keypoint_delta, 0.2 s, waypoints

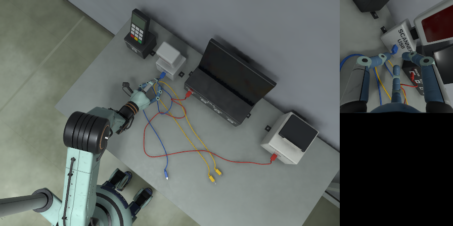R -87 1134 327, 58 35 74, 79 -47 -40, 30, tips 0 -23 147, 20 12 147, -20 12 147. Base. Camera 1199, -2 99 17, 100 2 0

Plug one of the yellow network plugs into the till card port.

R501481481499507500510502491t500496500i503502500m497502500 B500500500
